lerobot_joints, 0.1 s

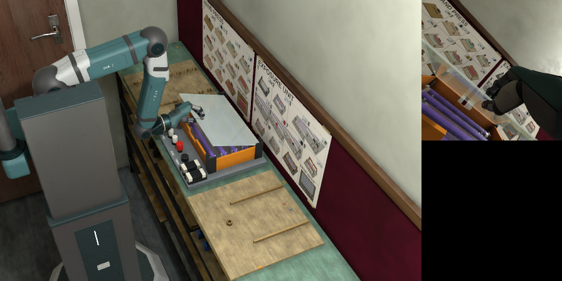R joints 90 72 125 -108 -1, 70 -502 982, -2 -81 -58, 1 -58 81, 0, tips 15 30 124, 22 45 124, 5 45 123. Torso joints 811. Base. Camera -1281 77 2225, 66 -31 -68, -42 -91 0
{"j1.pos": 90.5, "j2.pos": 72.2, "j3.pos": 124.5, "j4.pos": -108.1, "j5.pos": -1.1, "grip.pos": 0, "thumb_x.pos": 14.6, "thumb_y.pos": 30.0, "thumb_z.pos": 124.2, "index_x.pos": 22.1, "index_y.pos": 45.4, "index_z.pos": 123.8, "middle_x.pos": 5.1, "middle_y.pos": 45.4, "middle_z.pos": 122.8, "t1.pos": 811.2, "forward.pos": 0.0, "left.pos": 0.0, "turn_left.pos": 0.0}

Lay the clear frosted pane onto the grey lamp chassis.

{"j1.pos": 90.7, "j2.pos": 72.4, "j3.pos": 124.3, "j4.pos": -107.7, "j5.pos": -1.1, "grip.pos": 0, "thumb_x.pos": 15.1, "thumb_y.pos": 45.2, "thumb_z.pos": 120.0, "index_x.pos": 21.0, "index_y.pos": 41.0, "index_z.pos": 121.7, "middle_x.pos": 5.1, "middle_y.pos": 42.4, "middle_z.pos": 121.3, "t1.pos": 811.2, "forward.pos": 0.3, "left.pos": 0.0, "turn_left.pos": 0.0}
